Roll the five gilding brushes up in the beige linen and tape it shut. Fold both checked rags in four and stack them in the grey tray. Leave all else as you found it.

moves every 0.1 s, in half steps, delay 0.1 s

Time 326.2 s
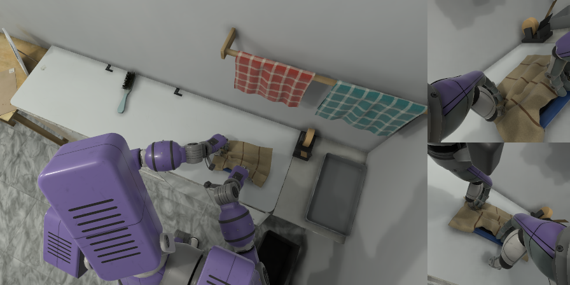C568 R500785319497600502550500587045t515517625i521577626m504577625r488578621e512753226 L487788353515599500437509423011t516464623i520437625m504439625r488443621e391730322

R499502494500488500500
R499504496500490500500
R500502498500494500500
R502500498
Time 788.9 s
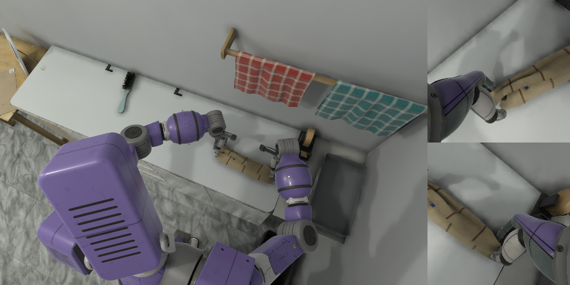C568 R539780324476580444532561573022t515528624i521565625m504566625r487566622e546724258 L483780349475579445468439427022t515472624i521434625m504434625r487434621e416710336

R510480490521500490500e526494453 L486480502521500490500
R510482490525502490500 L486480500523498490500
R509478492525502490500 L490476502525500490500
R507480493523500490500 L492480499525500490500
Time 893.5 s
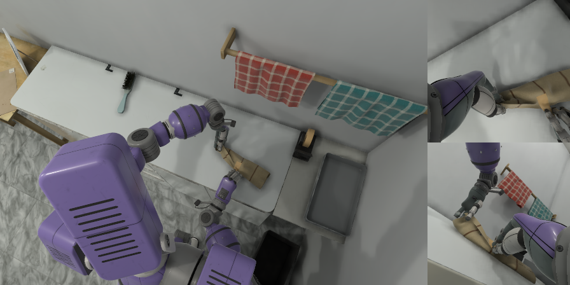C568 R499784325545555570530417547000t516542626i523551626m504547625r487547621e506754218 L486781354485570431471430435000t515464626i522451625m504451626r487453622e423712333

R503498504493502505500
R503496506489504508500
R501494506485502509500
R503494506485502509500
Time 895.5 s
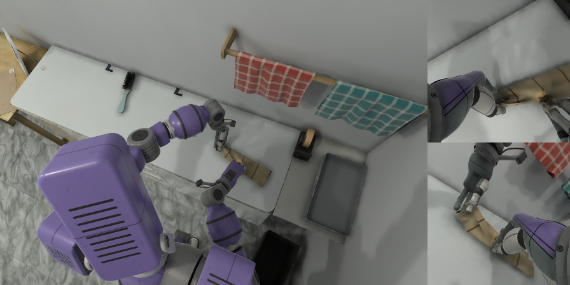C568 R502785330521594526558466574000t515542625i523552626m503547625r487547621e504754228 L486781354485570431471430435000t515464626i522451625m504451626r487453622e423712333

R500506502491500508500e508500513
hold
hold
hold
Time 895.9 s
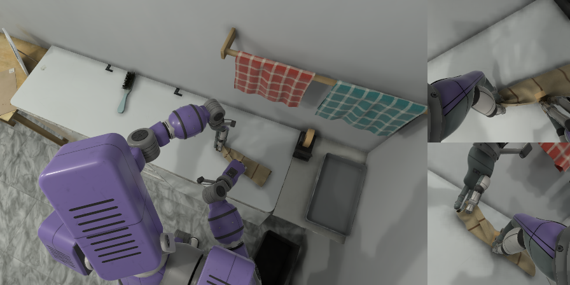C568 R502785330518596523559471576000t515542625i523552626m503547625r487547621e505754229 L486781354485570431471430435000t515464626i522451625m504451626r487453622e423712333

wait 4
R500502500
R500500500502500498500
R500498500
R500496500504502497500
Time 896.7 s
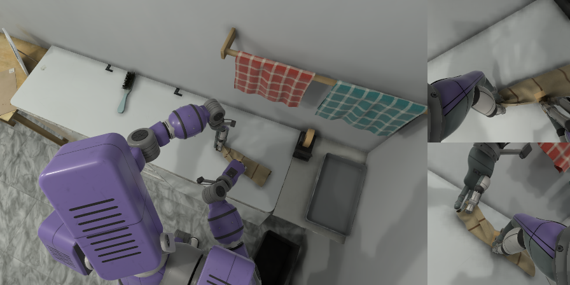C568 R502785330519595523558470575000t515542625i523552626m503547625r487547621e505754229 L486781354485570431471430435000t515464626i522451625m504451626r487453622e423712333

R500492502504502497500
R500492502504500497500
R500492502504500497500
R500492500504500497500
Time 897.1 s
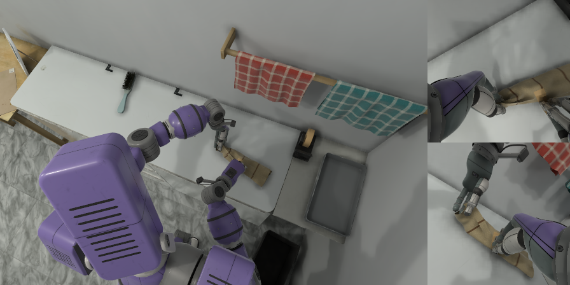C568 R502783331521594526558467574000t515542625i523552626m504547625r487547621e504755229 L486781354485570431471430435000t515464626i522451625m504451626r487453622e423712333

R500492500505500495500
R500494500507500495500
R502494502507500495500
R503494504505500495500
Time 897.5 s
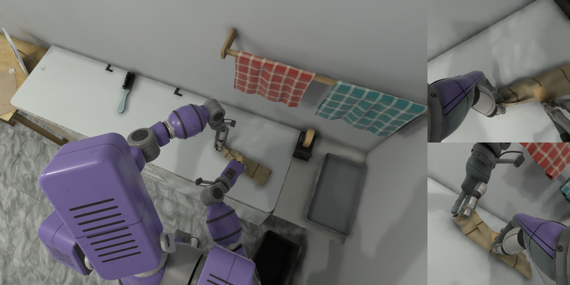C568 R502781331524592530557461573000t515542625i523552626m504547625r487547621e504755228 L486781354485570431471430435000t515464626i522451625m504451626r487453622e423712333

R502494502505500495500
R500494502506500497500
R500496502504500497500
R500498502502500498500
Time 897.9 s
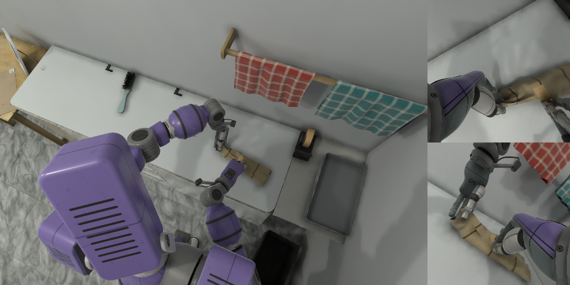C568 R502780331526591533556458571000t515542625i523552626m504547625r487547621e504755227 L486781354485570431471430435000t515464626i522451625m504451626r487453622e423712333

hold
R500498500
hold
hold
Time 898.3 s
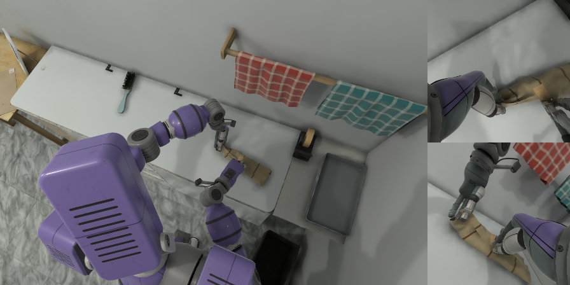C568 R502780332527590534556457571000t515542625i523552626m504547625r487547621e504755227 L486781354485570431471430435000t515464626i522451625m504451626r487453622e423712333

R502500502
R503498504
R505496505
R505494507
R507496507
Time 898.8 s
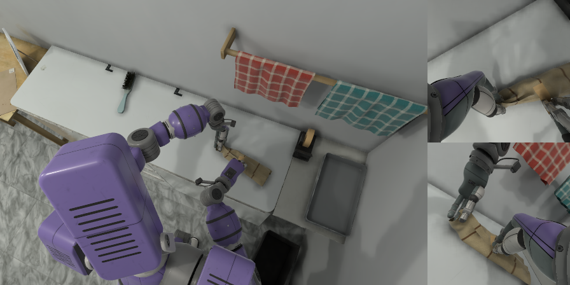C568 R503779332527590534556457571000t515542625i523552626m504547625r487547621e505754228 L486781354485570431471430435000t515464626i522451625m504451626r487453622e423712333

R507498507
R508498509
R506498509
R503500508
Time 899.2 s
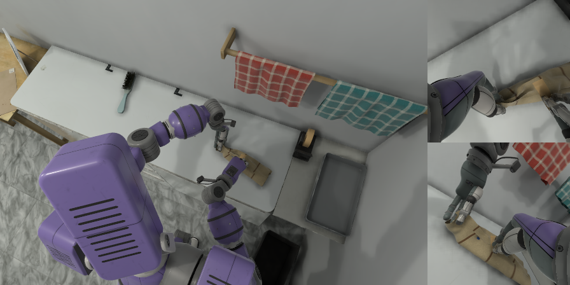C568 R505779334527590534556457571000t515542625i523552626m504547625r487547621e505754230 L486781354485570431471430435000t515464626i522451625m504451626r487453622e423712333

R503500506
hold
hold
hold
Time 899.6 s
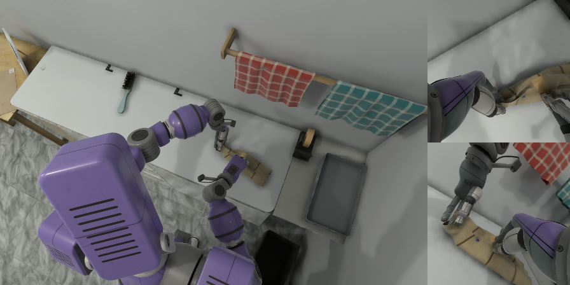C568 R505779335527590534556457571000t515542625i523552626m504547625r487547621e505754230 L486781354485570431471430435000t515464626i522451625m504451626r487453622e423712333

R500500500498500502500
R500500500493500505500
R500498500488500510500
R500498500484500513500e507496517
R500500500484500513500
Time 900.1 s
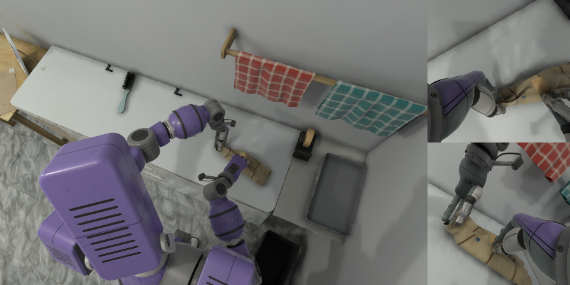C568 R505779335523593529557463573000t515542625i523552626m504547625r487547621e505754232 L486781354485570431471430435000t515464626i522451625m504451626r487453622e423712333

R502500502484500513500e521494525
R500500500482500515500e529492529
R502498500482500515500
R500500502482500513500
